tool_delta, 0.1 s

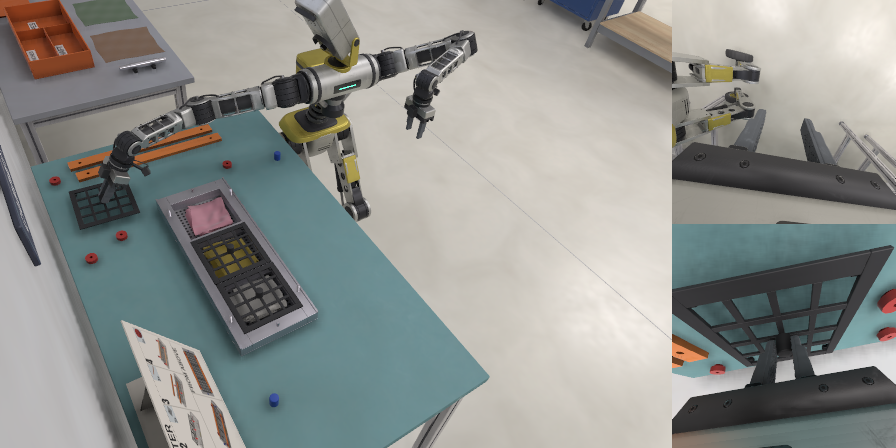R -630 1219 1196, -45 84 -29, 54 0 -84, 21. L 396 1125 1548, 0 100 0, 55 0 -84, 50. Base. Camera 1267, 7 73 68, 100 -9 0

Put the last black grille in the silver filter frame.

R488501471500500500479 L500500500 B500500500
